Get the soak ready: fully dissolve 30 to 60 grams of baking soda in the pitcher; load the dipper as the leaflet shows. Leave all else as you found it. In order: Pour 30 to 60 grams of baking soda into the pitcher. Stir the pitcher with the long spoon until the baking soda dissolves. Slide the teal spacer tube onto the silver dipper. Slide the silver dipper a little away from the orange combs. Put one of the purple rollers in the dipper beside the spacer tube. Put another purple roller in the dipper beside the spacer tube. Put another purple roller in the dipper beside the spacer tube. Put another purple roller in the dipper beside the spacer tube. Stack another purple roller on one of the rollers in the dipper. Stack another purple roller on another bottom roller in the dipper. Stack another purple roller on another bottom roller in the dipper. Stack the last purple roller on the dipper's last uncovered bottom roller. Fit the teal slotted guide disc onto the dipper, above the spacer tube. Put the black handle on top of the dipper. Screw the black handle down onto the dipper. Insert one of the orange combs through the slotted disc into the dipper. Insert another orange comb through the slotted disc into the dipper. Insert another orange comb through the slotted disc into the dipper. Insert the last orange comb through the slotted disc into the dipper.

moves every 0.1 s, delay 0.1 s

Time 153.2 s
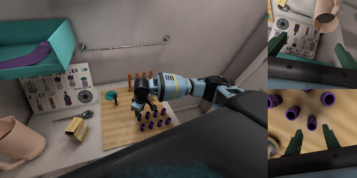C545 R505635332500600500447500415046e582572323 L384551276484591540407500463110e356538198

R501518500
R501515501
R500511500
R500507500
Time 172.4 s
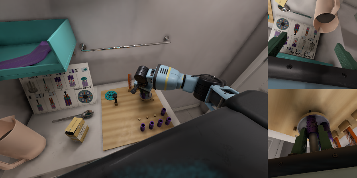C545 R515636373513597522415500552036e575572324 L384551276484591540407500463110e356538198

hold
hold
hold
R500477500e503487504
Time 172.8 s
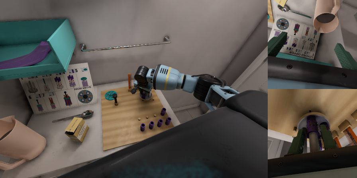C545 R515636373513597522415500552036e575572324 L384551276485591539407500463110e356538198

R500455499500499500500e506478506
R501450497500496500500e509478505
R504461491499492500509
R508478483500482500500
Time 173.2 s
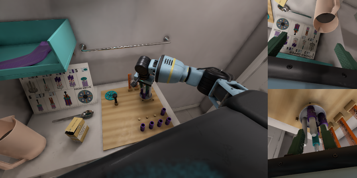C545 R516617372512597523412500547045e579564326 L384551276485591539407500463110e356538198

R512494474500471499500
R516509466500464499500
R518514463500460500500
R523517465499458500500e546493475
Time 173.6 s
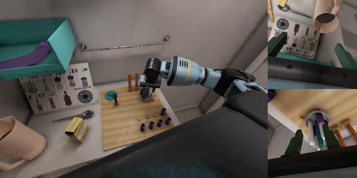C545 R522618358499597526400500497045e596563319 L384551276485591539407500463110e356538198

R528518470499457500500e545489473
R533518476500457500500e544487469
R537519480500459500500
R535517484500463500500
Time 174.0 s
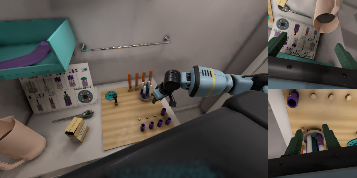C545 R534625347485597521418500443045e611559310 L384551276485591539407500463110e356538198

R529520486500469499500
R519517492500479499500
R510513496500489500500
R504507498500496500500
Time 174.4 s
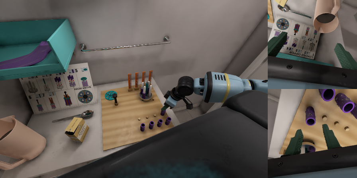C545 R545633343478597514446500416045e621555300 L384551277485591539407500463110e356538198

hold
hold
hold
hold
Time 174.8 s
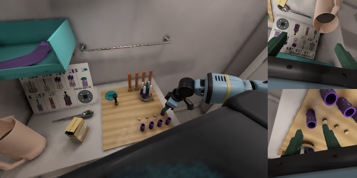C545 R546634342478597514447500415045e622555299 L384551277484591540407500463110e356538198

hold
R500508501500499500500
R500515501
R501518501
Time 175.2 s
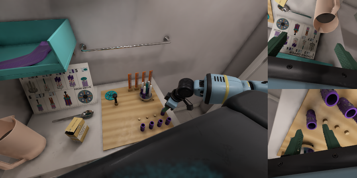C545 R546637342478597513448500415045e621556300 L384551277484591539407500463110e356538198

R500516501
R500513500
R500508500
R500503500
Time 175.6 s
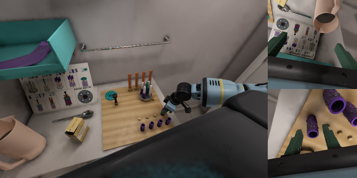C545 R546643343478597513448500415045e620559301 L384551277485591539407500463110e356538198

hold
hold
R500500500500500500476
hold
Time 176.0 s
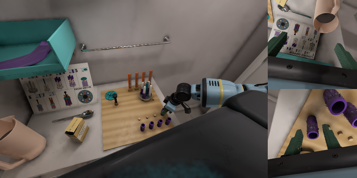C545 R546643342478597513448500415045e620559301 L384551277484591540407500463110e356538198

hold
hold
R500490501
R499471503500500500495
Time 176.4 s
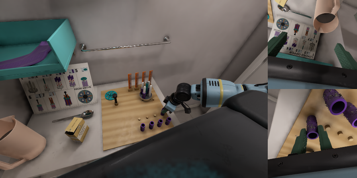C545 R546641343478597513448500415026e620558300 L384551276485591539407500463110e356538198

R495459508
R492460515
R488464523
R485467530e485496518
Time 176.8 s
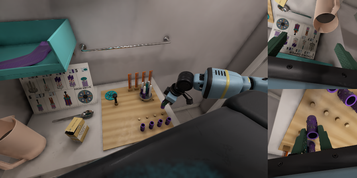C545 R543626348478597514448500415025e620555301 L384551277484591540407500463110e356538198

R484469533
R484469533
R483470532
R483470532
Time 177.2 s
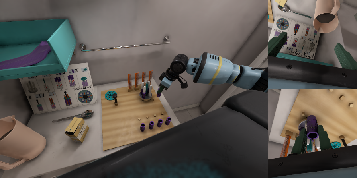C545 R535611364478597513448500414025e610554312 L384551277484591539407500463110e356538198

R483476530
R482484526
R483493519
R487500512
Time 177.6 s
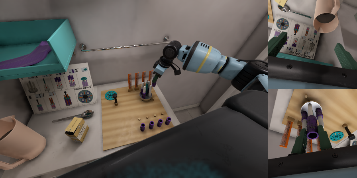C545 R528603374478597513448500414025e602553318 L384551277484591539407500463110e356538198

R493503506
R498502502
hold
hold
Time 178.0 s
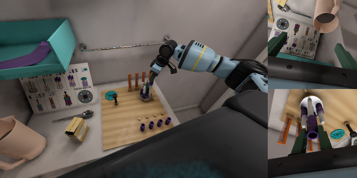C545 R525604376478597513448500414025e598554321 L384551277484591540407500463110e356538198

R500506500
R501512501
R501518501e500503500
R500522501
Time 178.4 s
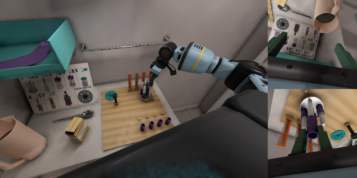C545 R526609377478597513448500414025e598555320 L384551277485591539407500463110e356538198

R500528500
R500534500
R500538500
R500539500
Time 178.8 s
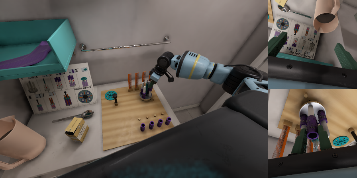C545 R526623376478597513448500414025e597560320 L384551276484591540407500463110e356538198

R500534500
R500527500
R500517500
R500509500500500500511
